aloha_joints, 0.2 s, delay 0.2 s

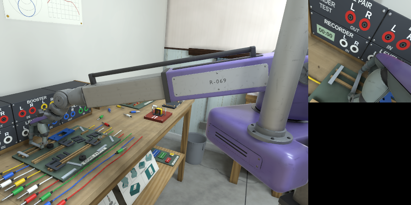R joints -55 76 262 6 -37 15, 501 718 36, -17 19 -97, 75 67 0, 30, tips 15 13 122, 16 81 123, 7 34 82, -8 31 74, -17 31 67. Torso joints 701. Base. Camera -312 568 466, 87 -37 -32, -38 -92 5
[-0.963, 1.334, 0.262, 0.099, -0.648, 0.265, 0.32, 0.015, 0.013, 0.122, 0.016, 0.081, 0.123, 0.007, 0.034, 0.082, -0.008, 0.031, 0.074, -0.017, 0.031, 0.067, 0.701, 0.000, 0.000, 0.000]

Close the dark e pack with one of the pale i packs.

[-0.963, 1.359, 0.258, 0.098, -0.675, 0.268, 0.15, 0.016, 0.021, 0.121, 0.016, 0.071, 0.123, 0.007, 0.032, 0.075, -0.008, 0.029, 0.068, -0.016, 0.030, 0.059, 0.701, 0.000, 0.000, 0.000]
